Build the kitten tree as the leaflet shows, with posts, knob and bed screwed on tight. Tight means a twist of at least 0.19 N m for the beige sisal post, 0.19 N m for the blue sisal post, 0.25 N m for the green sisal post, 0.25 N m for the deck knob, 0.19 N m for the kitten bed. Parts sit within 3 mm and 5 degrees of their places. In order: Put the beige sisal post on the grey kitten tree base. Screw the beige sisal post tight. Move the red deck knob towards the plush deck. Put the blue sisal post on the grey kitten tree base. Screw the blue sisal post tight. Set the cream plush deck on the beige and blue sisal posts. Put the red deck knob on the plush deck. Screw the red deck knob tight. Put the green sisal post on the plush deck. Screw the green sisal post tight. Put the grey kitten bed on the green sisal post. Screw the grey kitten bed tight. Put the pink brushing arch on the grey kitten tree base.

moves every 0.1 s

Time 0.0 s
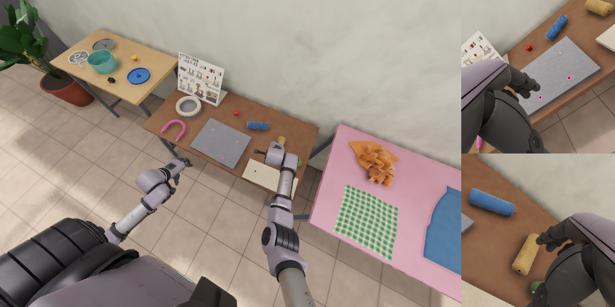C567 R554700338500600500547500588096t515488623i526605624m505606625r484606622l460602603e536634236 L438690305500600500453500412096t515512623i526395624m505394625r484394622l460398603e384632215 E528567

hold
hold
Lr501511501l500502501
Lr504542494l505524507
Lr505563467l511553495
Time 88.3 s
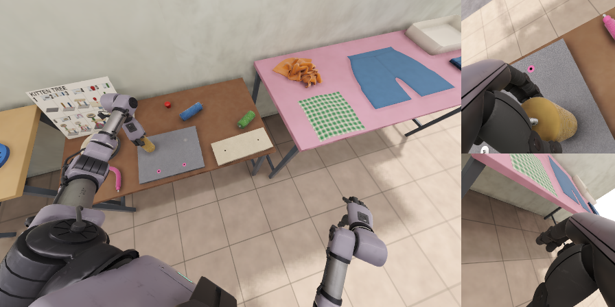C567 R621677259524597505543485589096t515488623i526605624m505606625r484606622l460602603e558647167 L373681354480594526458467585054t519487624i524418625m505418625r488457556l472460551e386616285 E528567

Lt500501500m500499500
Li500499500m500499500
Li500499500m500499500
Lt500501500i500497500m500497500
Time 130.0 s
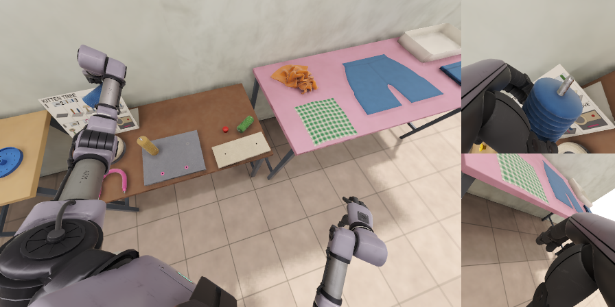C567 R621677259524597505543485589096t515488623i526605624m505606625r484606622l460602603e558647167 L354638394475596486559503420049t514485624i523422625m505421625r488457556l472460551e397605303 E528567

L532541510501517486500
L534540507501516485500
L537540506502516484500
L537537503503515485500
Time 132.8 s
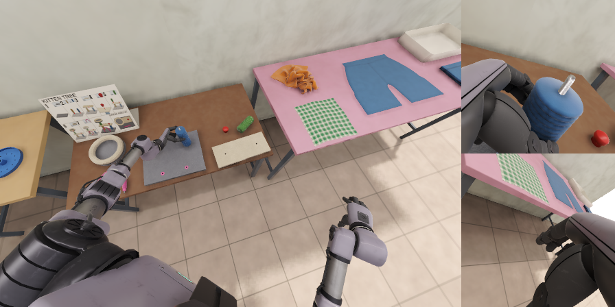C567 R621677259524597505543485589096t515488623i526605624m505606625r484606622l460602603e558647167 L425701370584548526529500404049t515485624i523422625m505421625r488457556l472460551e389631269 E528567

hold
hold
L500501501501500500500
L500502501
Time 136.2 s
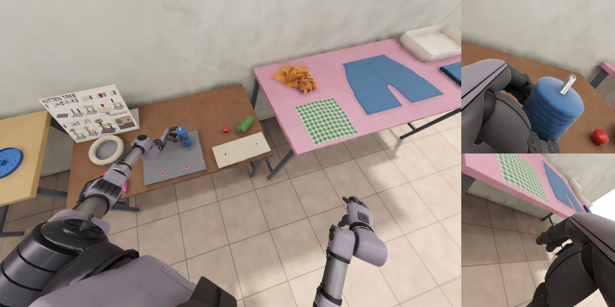C567 R621677259524597505543485589096t515488623i526605624m505606625r484606622l460602603e558647167 L425702370584548525529499404049t516485624i523421626m505421625r488457556l472460551e391631270 E528567

hold
hold
L500500498
L500498498t502460487i499520496
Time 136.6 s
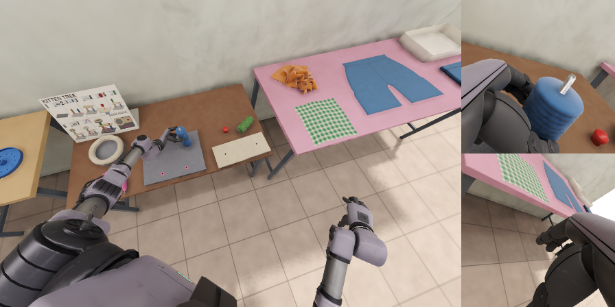C567 R621677259524597505543485589096t515488623i526605624m505606625r484606622l460602603e558647167 L425702370584548525529499404049t516485624i523421626m505421625r488457556l472460551e390631269 E528567

L500496499
L500495500
hold
hold
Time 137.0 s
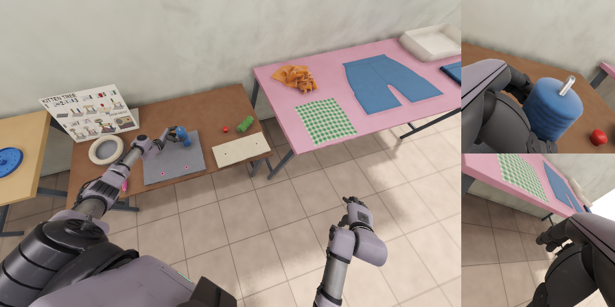C567 R621677259524597505543485589096t515488623i526605624m505606625r484606622l460602603e558647167 L425701369584548525529499404049t514485624i523422625m505420625r488457556l472460551e389631268 E528567

hold
hold
L500499501
hold
L500499501
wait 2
L500501501
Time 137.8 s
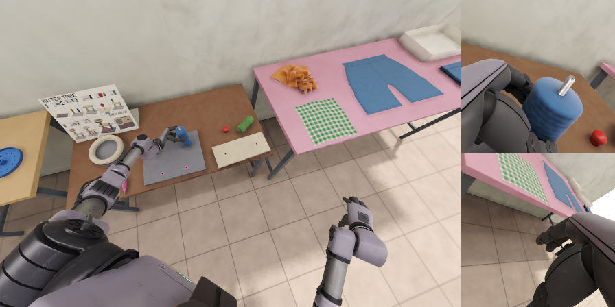C567 R621677259524597505543485589096t515488623i526605624m505606625r484606622l460602603e558647167 L425700370584548525529499404049t514485624i523422625m505420625r488457556l472460551e389631269 E528567

L501502501500499501500
hold
L500501500
L499502500
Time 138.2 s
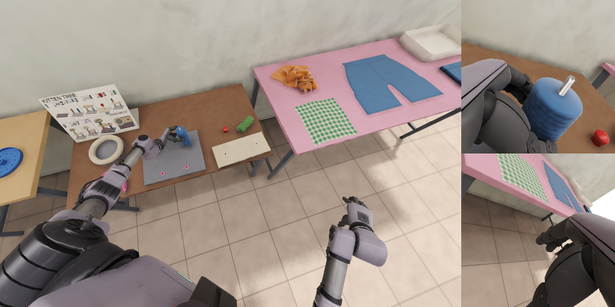C567 R621677259524597505543485589096t515488623i526605624m505606625r484606622l460602603e558647167 L426701370584549526530499405049t514485624i523422625m505420625r488457556l472460551e390631269 E528567

L500502500
L500503500
L500503500
hold
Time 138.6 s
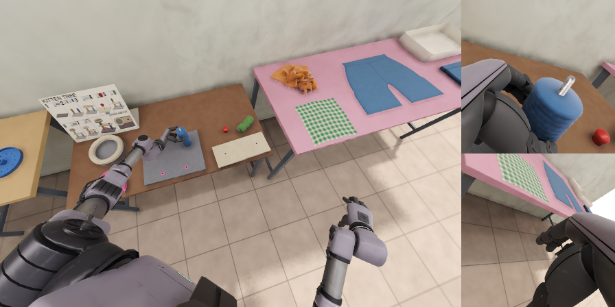C567 R621677259524597505543485589096t515488623i526605624m505606625r484606622l460602603e558647167 L426702370584548526530499404049t514485624i523422625m505421625r488457556l472460551e391632269 E528567

hold
L499501501500504500500
L499501502500509500500t506460487i499519496
L499501503500513500500
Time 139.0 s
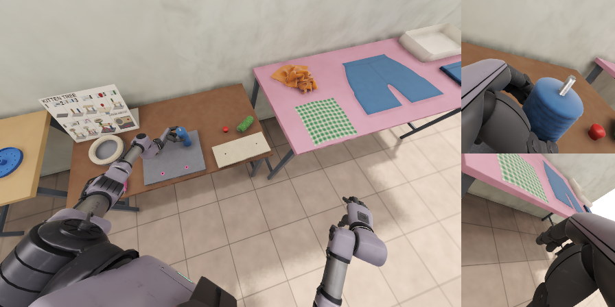C567 R621677259524597505543485589096t515488623i526605624m505606625r484606622l460602603e558647167 L426702370586548519521500402049t515485624i523422625m505421625r488457556l472460551e392631272 E528567

L499501503500515500500
L500500502500511500500
L500500500
Lt504459487i499517497
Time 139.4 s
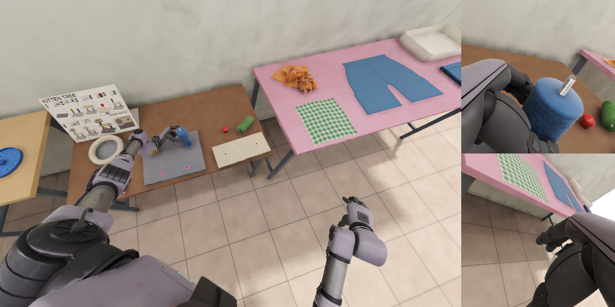C567 R621677259524597505543485589096t515488623i526605624m505606625r484606622l460602603e558647167 L426702370587548508509500400049t516486624i523422625m505421625r488457556l472460551e398628282 E528567

hold
L500500500
L500498500
L500497500
L500497500
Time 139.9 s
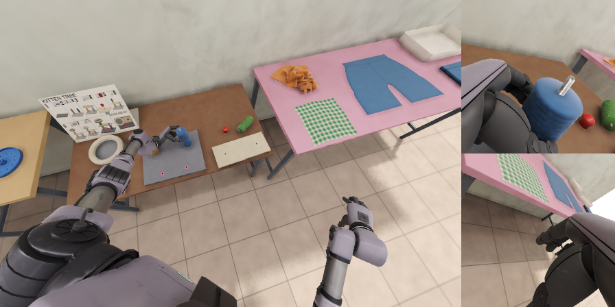C567 R621677259524597505543485589096t515488623i526605624m505606625r484606622l460602603e558647167 L426702370587548508509500400049t514485624i523422625m505421625r488457556l472460551e397629281 E528567

Li499519496
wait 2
Lt503479496i500510499m500511497
L500497501500500500500t501500500i500500501m500501500
Lt500501500i500499500m500499500
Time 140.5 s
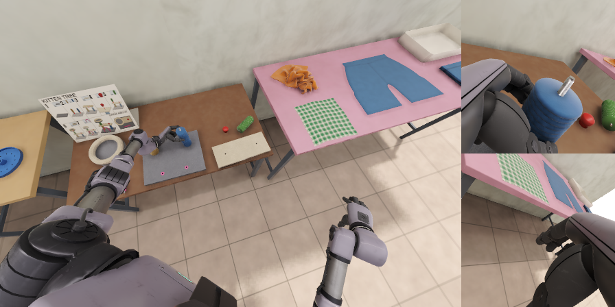C567 R621677259524597505543485589096t515488623i526605624m505606625r484606622l460602603e558647167 L426702370587548508509499400051t514486624i523421626m505420625r488457556l472460551e396629280 E528567

L499498501500500501500
Lt501499500i500499499m500499500
L499500500500499501500t501499500i500498500m500499500
L499500500t501503500i500495500m500496500
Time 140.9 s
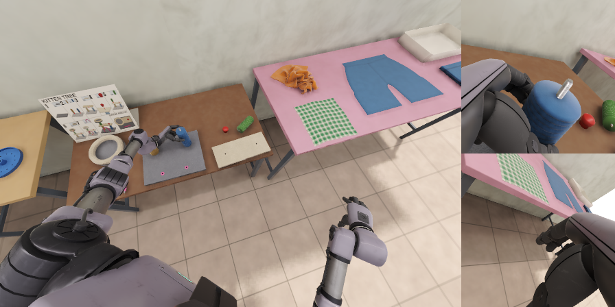C567 R621677259524597505543485589096t515488623i526605624m505606625r484606622l460602603e558647167 L426701370587549508510500400055t514489624i523420625m505419625r488457556l472460551e395629279 E528567

Lt501507500i501492500m500493500r500502504l500502504
Lt501509500i501490500m500490500r500501505l501503505
L501500500499499501500t500509500i501490500m500489500r500501505l501502506
Li501493500r500501505l500501504
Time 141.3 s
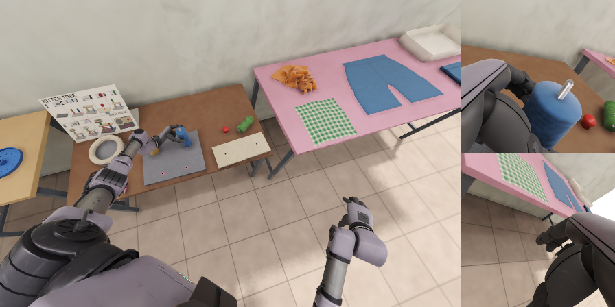C567 R621677259524597505543485589096t515488623i526605624m505606625r484606622l460602603e558647167 L426701370586550509511499401074t515498624i525408626m505408626r488458560l473462556e395629278 E528567

L499500499499498502500i500497500m500497500r500501505l500500503
L499499500498495504500i500501500r500501504
L500498499496492506500i500501500m500502500
L501497498495491507500
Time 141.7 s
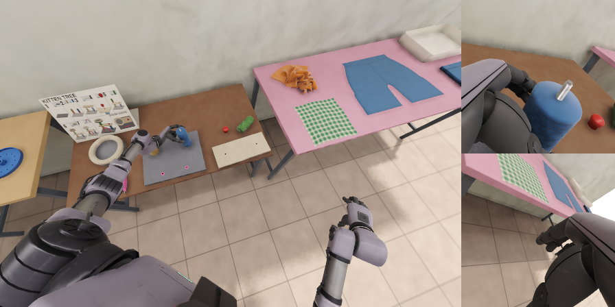C567 R621677259524597505543485589096t515488623i526605624m505606625r484606622l460602603e558647167 L425701370582555512518496402080t515501624i525406626m505405626r489460565l473462559e391630272 E528567

L501495498496491507500m500501500
L502493500497491506500
L502493500496491506500
L502494500496491506500
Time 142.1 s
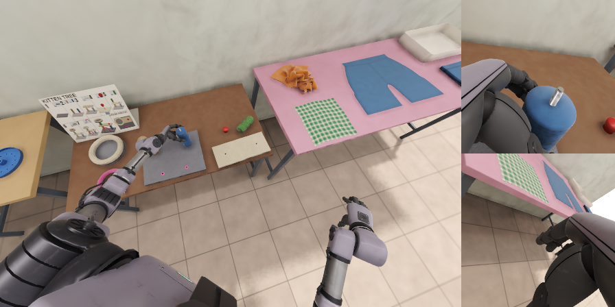C567 R621677259524597505543485589096t515488623i526605624m505606625r484606622l460602603e558647167 L425699370575564519530492405079t515501624i525406626m505406626r489460566l473462559e390634262 E528567

L502494500495490507500
L502494500492487508500
L503493500490483509500
L502493501488481510500
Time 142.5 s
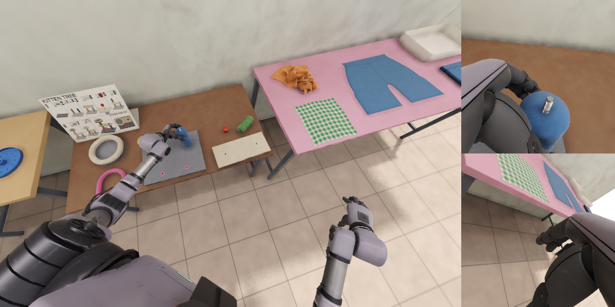C567 R621677259524597505543485589096t515488623i526605624m505606625r484606622l460602603e558647167 L426696370563574523548487414079t515501624i525406626m505406626r489460566l473462559e394638258 E528567

L501493501484478511500
L501493502479473512500
L502495502475469510500
L502499502472469507500
